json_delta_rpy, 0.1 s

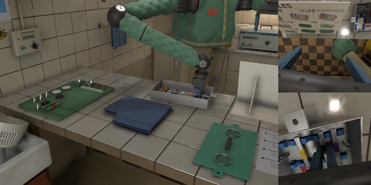R 577 -286 25, 0 0 -100, 80 -59 0, 11. L 657 4 397, 0 0 -100, -81 -59 0, 110. Base. Camera 1707 -849 589, -90 18 -40, 20 98 0

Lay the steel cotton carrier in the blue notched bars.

{"right": {"position": {"x": 0.0, "y": -0.2, "z": -0.3}, "grip": 0.24}}
